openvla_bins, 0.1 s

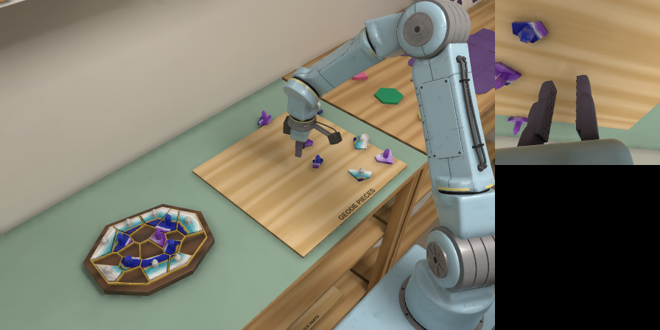R 134 -36 1208, 0 73 69, -35 64 -68, 24. Base. Camera 884, 0 -73 -68

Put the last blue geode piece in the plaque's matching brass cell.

141 126 135 128 133 133 85 128 128 128
